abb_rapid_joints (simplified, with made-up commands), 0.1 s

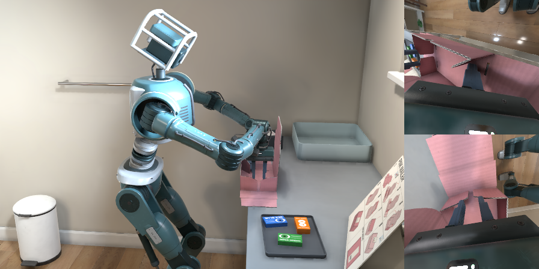R joints 69 22 -79 97 71 -95 -19, 436 -46 874, 0 1 -100, -100 -1 0, 31. L joints 52 59 -75 105 102 -54 26, 400 157 825, -3 -64 -77, 7 77 -64, 0. Torso joints 389. Base. Camera 389 -1756 1599, -10 95 -31, 99 11 0
T_ROB_R: MoveAbsJ [68.8,21.9,-78.8,96.8,71.0,-94.6,-18.6], v10, fine, tool0;
T_ROB_R: g_MoveTo 30.9;
T_ROB_L: MoveAbsJ [52.0,59.0,-75.5,104.6,102.1,-53.5,25.7], v10, fine, tool0;
T_ROB_L: g_MoveTo 0.0;
Set_torso [389.2];
Set_base [0.0,0.0,0.0];

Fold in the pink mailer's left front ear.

T_ROB_R: MoveAbsJ [68.3,21.9,-79.2,96.3,70.7,-94.0,-18.8], v40, fine, tool0;
T_ROB_R: g_MoveTo 31.9;
T_ROB_L: MoveAbsJ [53.2,60.3,-74.0,99.1,106.0,-56.2,21.4], v300, fine, tool0;
T_ROB_L: g_MoveTo 0.3;
Set_base [-0.2,0.0,0.0];
